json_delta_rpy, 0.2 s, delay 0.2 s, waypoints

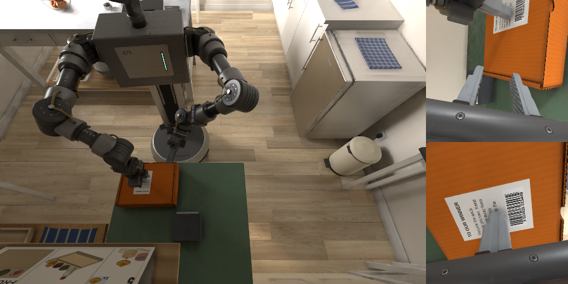R 576 -80 89, 0 0 -100, -100 8 0, 0. L 511 60 155, 73 -43 -52, -49 19 -85, 40. Base. Camera 866 224 994, -45 5 -89, 10 100 0

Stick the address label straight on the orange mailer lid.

{"right": {"position": {"x": -28.1, "y": 0.8, "z": -8.0}, "rotation": {"roll": 0.0, "pitch": -0.1, "yaw": 0.4}}, "left": {"position": {"x": -0.4, "y": -1.0, "z": 0.3}, "rotation": {"roll": 0.0, "pitch": -0.1, "yaw": 0.0}}, "base": {"forward": -0.1, "left": 0.0, "turn_left": 0.0}}
